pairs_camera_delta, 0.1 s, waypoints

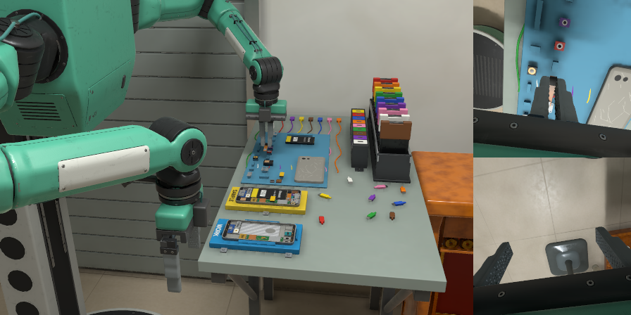R -85 170 883, 3 91 41, 18 -41 89, 110. L 85 -46 1550, 3 91 42, 99 5 -16, 8. Base. Camera 666, -3 -91 -41

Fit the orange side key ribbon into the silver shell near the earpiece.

R: position x=+0 y=+0 z=+0 rotation rx=-0.1 ry=+0.1 rz=-0.1 | L: position x=+3 y=+25 z=-57 rotation rx=-0.2 ry=-0.5 rz=-0.2 grip=-1 | base forward=+0 left=+0 turn_left=+0.0
